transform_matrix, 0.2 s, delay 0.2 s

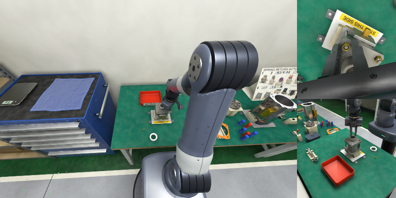R 423 -3 144, 0 0 -100, -69 73 0, 20. Base. Head -3 50. Camera 18 150 753, 64 -3 -77, -5 -100 0
matrix: -0.726 -0.688 0.003 0.423 -0.688 0.726 -0.001 -0.003 -0.001 -0.003 -1.000 0.144; gripper: 0.020
base: 0.000 0.000 0.000
head: -0.052 0.872

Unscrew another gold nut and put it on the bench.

matrix: -0.725 -0.689 0.003 0.423 -0.689 0.725 -0.002 -0.004 -0.001 -0.003 -1.000 0.144; gripper: 0.008
head: -0.050 0.870
